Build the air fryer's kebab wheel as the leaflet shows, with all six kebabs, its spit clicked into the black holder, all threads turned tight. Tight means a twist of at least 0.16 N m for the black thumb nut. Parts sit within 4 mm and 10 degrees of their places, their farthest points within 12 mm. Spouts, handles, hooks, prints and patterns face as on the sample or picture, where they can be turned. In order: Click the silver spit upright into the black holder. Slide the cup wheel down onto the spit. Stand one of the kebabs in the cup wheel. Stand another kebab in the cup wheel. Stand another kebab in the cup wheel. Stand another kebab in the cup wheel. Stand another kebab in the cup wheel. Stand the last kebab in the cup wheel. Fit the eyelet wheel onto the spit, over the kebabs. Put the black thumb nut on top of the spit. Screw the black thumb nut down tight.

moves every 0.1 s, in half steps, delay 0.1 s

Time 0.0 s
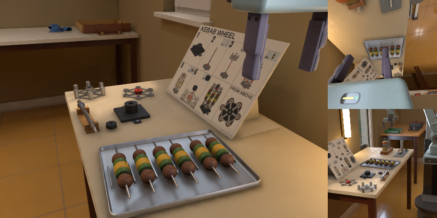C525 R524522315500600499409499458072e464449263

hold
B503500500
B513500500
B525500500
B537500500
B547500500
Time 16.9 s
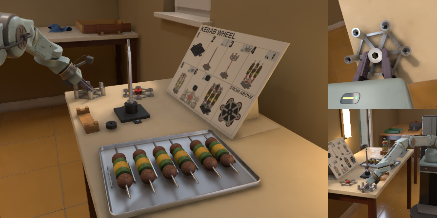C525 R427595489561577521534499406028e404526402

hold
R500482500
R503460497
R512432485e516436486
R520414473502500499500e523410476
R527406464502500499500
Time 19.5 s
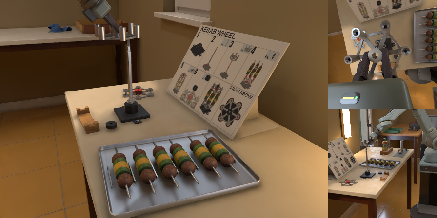C525 R468529441558577526542499409028e426458353

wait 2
R513500506
R526500514
R534502517
R529504515502500499500
R519510510
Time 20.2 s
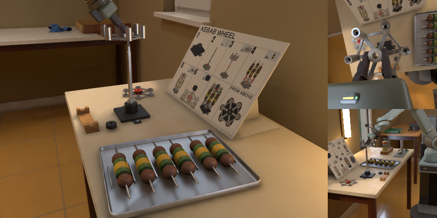C525 R472530444558577526542499409028e428460355

R508516504
R500522500
R497528499
R500532500
R500532500
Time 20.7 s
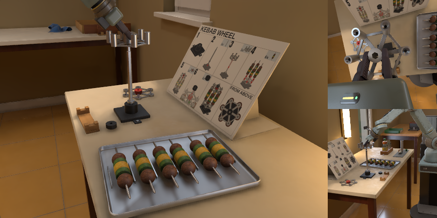C525 R475535445558577527542499409028e430462358

R500540500e509512514
R500548500
R502564499
R502578499
R502584499
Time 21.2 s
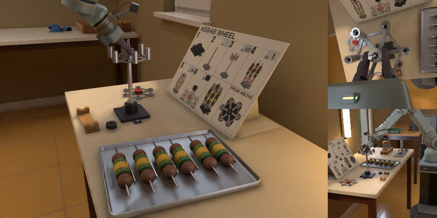C525 R475548445558577527542500409028e431465362

R502584499
R502584499
R502582499
R502572499e504538535
R502556499
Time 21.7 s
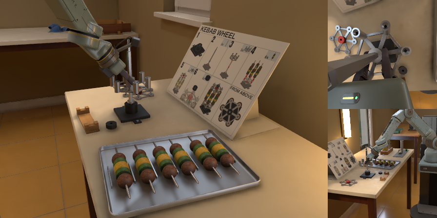C525 R475572445558577527542500409028e431475373

R502538499
R502522499
R502510499
hold
hold
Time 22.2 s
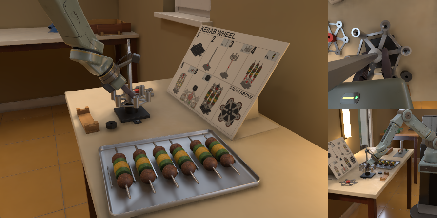C525 R474582445558577527542500409028e431480378

hold
hold
hold
hold
R504500499500500500514
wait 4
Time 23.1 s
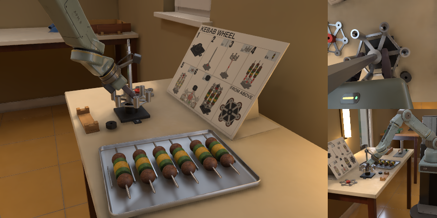C525 R475582445558577527542500409042e432480378

hold
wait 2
R488484496
R476468488500502500500
R464456473501508504500
R461452459503514507500
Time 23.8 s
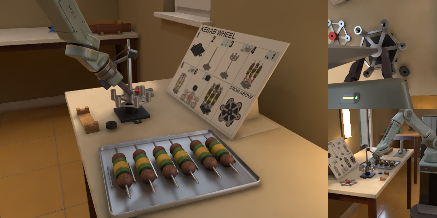C525 R472577443558577526541500409042e430478376

R469456441507528514500
R487466430510540522500
R516482428511546524500
R539492428512548526500
R558502433511548524500
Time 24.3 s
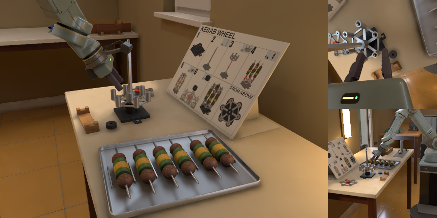C525 R469568426551584515509512401042e429466363

R572510437510550522500
R583516441510550522500
R592520442511550524500
R596522443508548522500e585518471
R597524445508548522500
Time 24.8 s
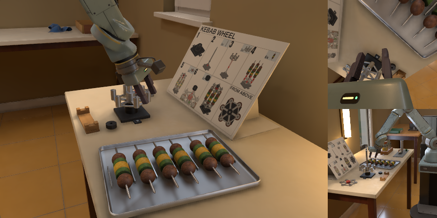C525 R491572409536593503459519411042e445465355

R596528447508548522500
R594528448508548521500
R590528449506548523500
R586526449506548523500
R575524455506544521500
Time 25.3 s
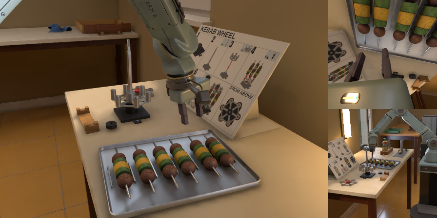C525 R517579394515599498420511440042e468474346

R565522457506542521500
R546516468506532515500
R528510479503520509500
R512504491
R504502499500502500500
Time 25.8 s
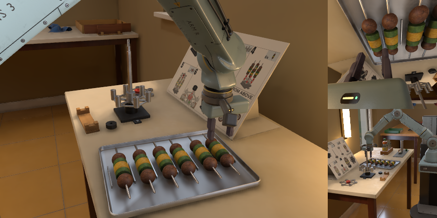C525 R530584385500600500406500467042e482483340

hold
R500500500
hold
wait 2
R501514497
R501530497
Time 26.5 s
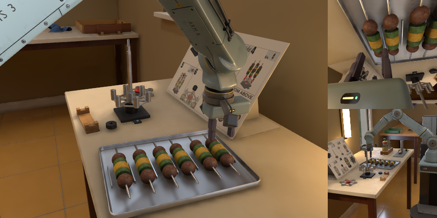C525 R530584385500600500406500467042e482483339

R503542497
R501542497
R502536499
R503526501
R500514500
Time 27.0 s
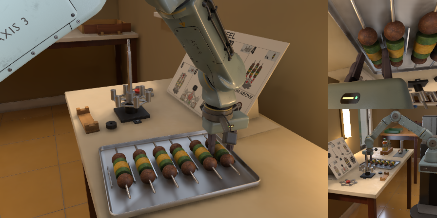C525 R531594384500600500406500467042e485489341

hold
hold
R500500500500500500460
R500500500500500500460
R503500501500500500460
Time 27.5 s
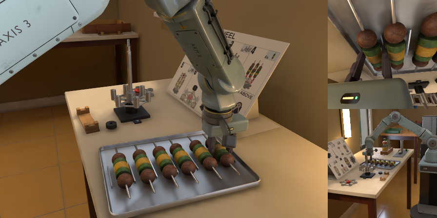C525 R530595384500600500406500467037e486490342

hold
R500500500
hold
hold
hold
R500480500
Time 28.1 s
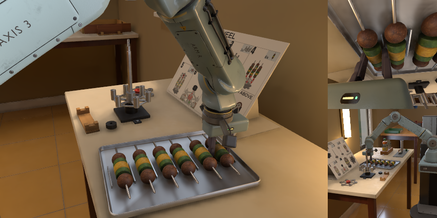C525 R531595384500600500406500467032e486490342

R497460503497500499500
R491440516491496488500
R484426532483492477500
R479412546476488469500
R478410555472484464500e412464563
